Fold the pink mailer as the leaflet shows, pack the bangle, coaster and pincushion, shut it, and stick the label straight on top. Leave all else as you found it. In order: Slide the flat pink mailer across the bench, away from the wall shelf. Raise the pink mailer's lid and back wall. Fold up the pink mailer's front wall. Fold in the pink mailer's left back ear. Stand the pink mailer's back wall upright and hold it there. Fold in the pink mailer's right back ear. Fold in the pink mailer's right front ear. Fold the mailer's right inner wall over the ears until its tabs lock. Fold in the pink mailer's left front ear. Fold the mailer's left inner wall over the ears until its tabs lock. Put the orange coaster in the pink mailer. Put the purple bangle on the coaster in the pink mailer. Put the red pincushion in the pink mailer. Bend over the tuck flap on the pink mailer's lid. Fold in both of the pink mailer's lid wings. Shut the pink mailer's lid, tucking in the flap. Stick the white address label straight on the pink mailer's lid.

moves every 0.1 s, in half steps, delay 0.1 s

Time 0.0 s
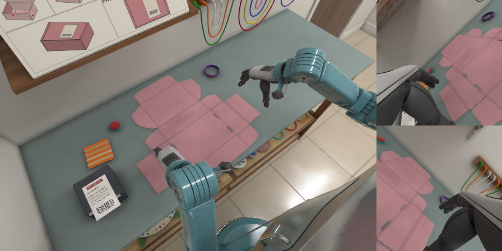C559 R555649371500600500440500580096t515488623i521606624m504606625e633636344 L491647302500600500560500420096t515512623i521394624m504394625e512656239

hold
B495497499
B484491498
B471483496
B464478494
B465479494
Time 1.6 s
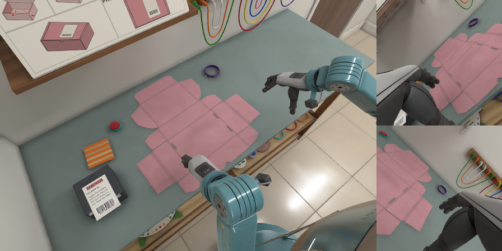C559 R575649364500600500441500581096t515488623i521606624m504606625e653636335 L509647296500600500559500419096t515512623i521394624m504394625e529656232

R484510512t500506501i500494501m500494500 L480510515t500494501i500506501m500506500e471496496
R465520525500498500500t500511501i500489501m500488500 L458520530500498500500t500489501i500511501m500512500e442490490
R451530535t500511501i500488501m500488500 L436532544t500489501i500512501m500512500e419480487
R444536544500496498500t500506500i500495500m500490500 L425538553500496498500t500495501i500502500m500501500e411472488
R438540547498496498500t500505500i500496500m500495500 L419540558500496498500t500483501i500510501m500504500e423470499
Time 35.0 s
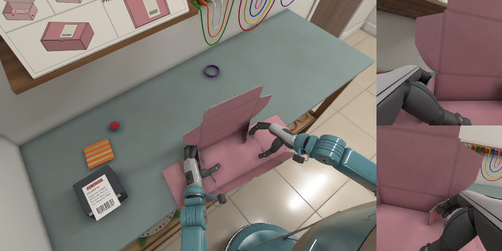C559 R558678338442581498474484595072t515503625i521589625m504591625e658657283 L514684328547553570560539430091t534505624i520399625m504399625e506650208

R456502514508508503500e458508504 Lt462495498
R501500506500498500500i501501501 Lt461494498
R542498496492488497500i500502501
R569498500487484496500i499502501
R574496510487482494500i499502500
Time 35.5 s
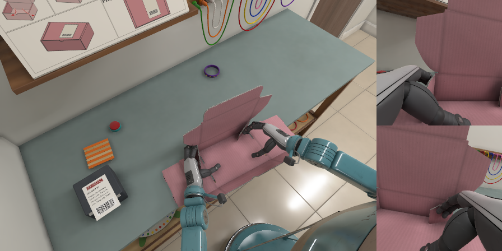C559 R556677338441581500474482595072t515503625i522589626m504591625e654658284 L514683328547553571561539430092t534505623i521398625m504399625e506650208

R571488514491482493500
R564480513499484494500 Li502508502
R555468500512486496500
R550456485524484499500
R551446474539488506500
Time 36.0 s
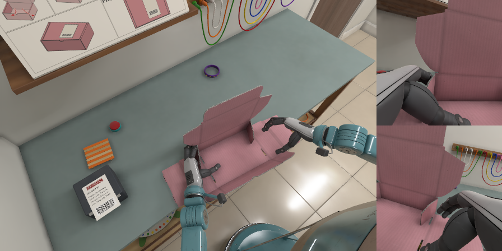C559 R574672339446584493461482590073t515503625i521591626m504591625e675649295 L514683328548552571561538430092t534505623i521399625m504399625e506650208

R553444472548494513500
R548456469549502519500
R540474470545508518500
R532500467531512506500
R522518469517514493500
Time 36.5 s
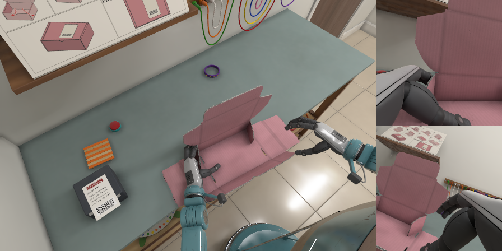C559 R586660332437574524464445575073t515503625i521591626m504591625e689640272 L514683328548552571561538431091t534505623i521399625m504399625e506650208

R512518482
hold
hold
hold
R498504500
R501510494500502498500
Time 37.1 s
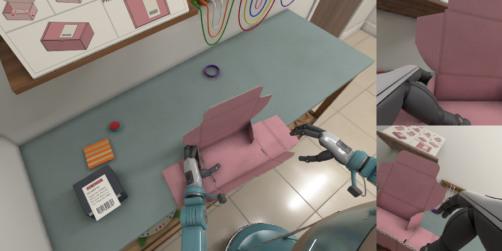C559 R588662328440574530466442574073t515503625i521591626m504591625e685638256 L514683328548552571561538431092t534505623i521399625m504399625e506650208

R505518489497502494500
R503526492494502487500
R496532503491502481500
R487542520489502481500e493528550
R481546535489502481500e488538568
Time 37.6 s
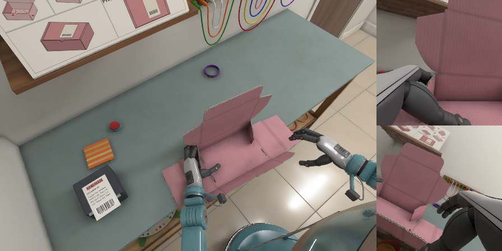C559 R589667326447580529463448577073t515503625i521591626m504591625e684638255 L514683328548552571561538431091t534505623i521399625m504399625e506650208

R476534542490502483500
R474512542490502485500
R470486545
R462468544497500496500
R448464534
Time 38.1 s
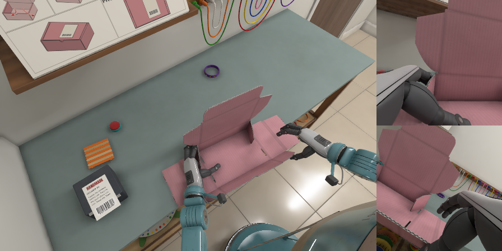C559 R583673336459588523458459581073t515503625i521591626m504591625e679648273 L514683328548552571561538431092t534505623i521399625m504399625e506650208

R436470521
R427480500t501502500 Li502507501
R424490481
R434504463e441518484
R447514453e468508490
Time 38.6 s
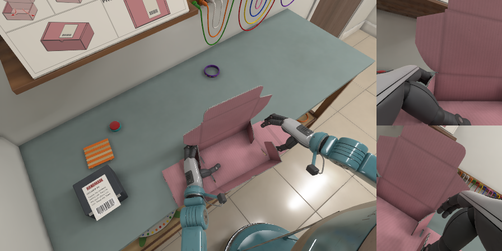C559 R567666338459588523458460581073t514502625i521591626m504591625e661656280 L514683328548553570561538430091t534505623i521400625m504399625e506650208

R467522452t502501499e493502493 Li502504502
R484520460e502498486
R501506496t502499499
R513488533
R530484552t501498500
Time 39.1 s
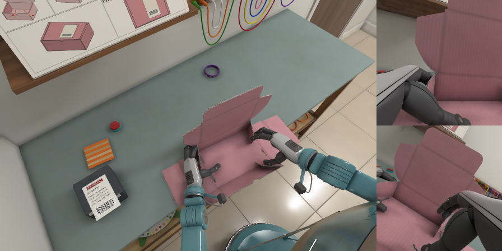C559 R560669329459588523458460581071t516505624i521591626m504591625e658657278 L514683328548552571561538430092t534505623i521397625m504399625e506650208

R544488550 Li502509502
R558496540503498495500t499499501
R569502529509496491500
R572510510518494481500e576464509
R572518494526492470500
